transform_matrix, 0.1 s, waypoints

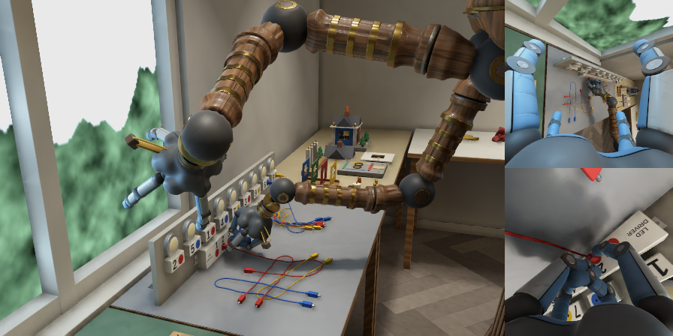R 814 -36 37, 64 0 -77, 77 0 64, 0, tips 0 18 151, 22 0 178, 0 -24 110, -23 0 179. L 704 455 439, 61 -61 -51, 56 -13 82, 195, tips 0 110 179, 110 0 179, 0 -110 179, -110 0 179. Base. Camera 186 1276 747, 37 -88 -29, -93 -38 -3
right matrix: -0.005 0.769 0.639 0.814 1.000 0.004 0.004 -0.036 0.000 0.639 -0.769 0.037; gripper: 0.000; thumb: 0.000 0.018 0.151; index: 0.022 0.000 0.178; middle: 0.000 -0.024 0.110; ring: -0.023 0.000 0.179
left matrix: 0.564 0.559 0.608 0.704 0.783 -0.127 -0.609 0.455 -0.264 0.819 -0.510 0.439; gripper: 0.195; thumb: 0.000 0.110 0.179; index: 0.110 0.000 0.179; middle: 0.000 -0.110 0.179; ring: -0.110 0.000 0.179
base: 0.000 0.000 0.000

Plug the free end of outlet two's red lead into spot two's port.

right matrix: -0.004 0.761 0.649 0.776 1.000 0.005 0.000 -0.029 -0.003 0.649 -0.761 0.069; thumb: 0.000 0.022 0.148; index: 0.022 0.000 0.177; middle: 0.000 -0.026 0.114; ring: -0.023 0.000 0.178
left matrix: 0.566 0.559 0.606 0.704 0.782 -0.129 -0.610 0.455 -0.262 0.819 -0.510 0.439
base: 0.001 0.000 0.000
